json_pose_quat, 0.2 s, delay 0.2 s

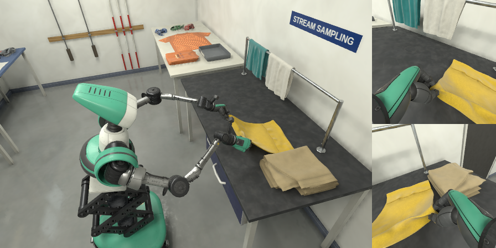R 786 -105 905, 45 55 -70, 74 -67 -6, 0, tips 15 39 125, 21 50 125, 4 48 126, -13 47 122, -28 49 109. L 792 143 904, 45 -55 -70, -74 -67 5, 0, tips 14 -40 124, 22 -51 126, 4 -47 126, -13 -47 122, -28 -49 109. Base. Camera 267 -970 1830, 16 77 -62, 96 -25 -7
{"right": {"position": [0.786, -0.105, 0.905], "rotation": [0.180, -0.848, -0.363, -0.342], "gripper": 0.000, "thumb": [0.015, 0.039, 0.125], "index": [0.021, 0.050, 0.125], "middle": [0.004, 0.048, 0.126], "ring": [-0.013, 0.047, 0.122], "little": [-0.028, 0.049, 0.109]}, "left": {"position": [0.792, 0.143, 0.904], "rotation": [0.178, 0.847, -0.365, 0.342], "gripper": 0.000, "thumb": [0.014, -0.040, 0.124], "index": [0.022, -0.051, 0.126], "middle": [0.004, -0.047, 0.126], "ring": [-0.013, -0.047, 0.122], "little": [-0.028, -0.049, 0.109]}, "base": [0.000, 0.000, 0.000]}

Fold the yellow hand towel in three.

{"right": {"position": [0.746, -0.099, 0.877], "rotation": [0.228, -0.888, -0.334, -0.218], "thumb": [0.021, 0.081, 0.099], "index": [0.018, 0.025, 0.113], "middle": [0.005, 0.036, 0.119]}, "left": {"position": [0.750, 0.151, 0.876], "rotation": [0.226, 0.887, -0.338, 0.219], "thumb": [0.021, -0.079, 0.101], "index": [0.018, -0.026, 0.113], "middle": [0.005, -0.035, 0.119], "ring": [-0.013, -0.048, 0.122]}}
